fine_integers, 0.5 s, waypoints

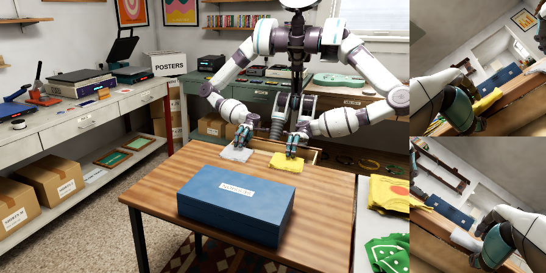R 622 -130 810, 79 -1 -61, 61 0 79, 42, tips 21 27 153, 30 89 155, 6 89 154. L 618 119 809, 79 0 -62, -62 1 -79, 42, tips 21 -27 153, 30 -89 155, 6 -89 155. Base. Camera 1824 294 1456, -80 -42 -42, -45 89 -2
62227,-13005,80988,16771,16730,8127,4190,2127,2679,15317,2982,8899,15490,563,8920,15402,61835,11853,80870,-16708,16832,-8095,4191,2130,-2666,15338,2989,-8910,15467,591,-8882,15476,0,0,0

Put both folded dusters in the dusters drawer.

63094,-12994,81782,16768,16738,8139,4188,2152,2711,15327,2984,8899,15492,559,8932,15407,62741,11822,81567,-16711,16837,-8097,4163,2155,-2706,15345,2988,-8861,15467,593,-8852,15463,13,-2,2
